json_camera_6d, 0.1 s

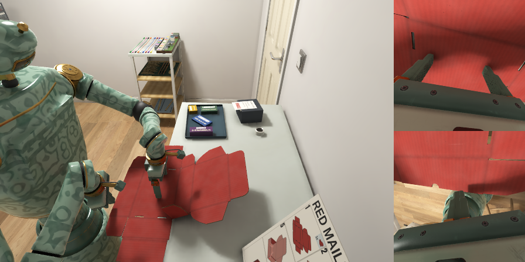R -297 240 821, 10 57 82, 18 80 -58, 0. L -134 197 895, 3 80 60, -8 60 -79, 102. Base. Camera 1552, -3 -80 -60
{"right": {"position": [-0.297, 0.240, 0.821], "rotation": [0.978, -0.208, 0.027, 0.185, 0.796, -0.577], "gripper": 0.000}, "left": {"position": [-0.134, 0.197, 0.895], "rotation": [0.996, 0.020, -0.081, -0.077, 0.602, -0.795], "gripper": 0.102}, "base": [0.000, 0.000, 0.000]}

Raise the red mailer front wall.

{"right": {"position": [-0.315, 0.245, 0.855], "rotation": [0.961, -0.278, -0.003, 0.223, 0.776, -0.590], "gripper": 0.001}, "left": {"position": [-0.134, 0.207, 0.903], "rotation": [0.997, 0.025, -0.072, -0.072, 0.602, -0.796], "gripper": 0.099}, "base": [0.000, 0.000, 0.000]}
